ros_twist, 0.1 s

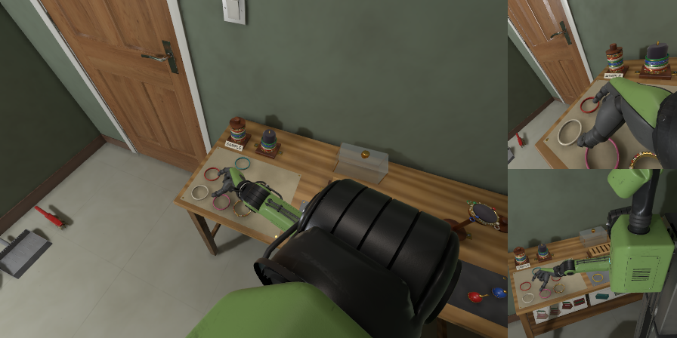R 496 -277 57, 61 45 -65, 59 -80 0, 52, tips 15 1 125, 15 92 126, 7 44 74, -10 40 66. Base. Head -46 54. Camera 101 -53 735, 41 -43 -80, -72 -69 0

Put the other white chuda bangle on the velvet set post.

twist: {linear: {x: 0.011, y: 0.047, z: -0.008}, angular: {x: -0.02, y: 0.01, z: 0.03}}
gripper: {position: 0.052}
thumb: {thumb_x: 0.000, thumb_y: 0.000, thumb_z: 0.000}
index: {index_x: 0.000, index_y: 0.000, index_z: 0.000}
middle: {middle_x: 0.000, middle_y: 0.000, middle_z: 0.000}
ring: {ring_x: 0.000, ring_y: 0.000, ring_z: 0.000}
cmd_vel: {linear: {x: 0.000, y: 0.000}, angular: {z: 0.00}}
head: {pan: 0.00, tilt: 0.00}
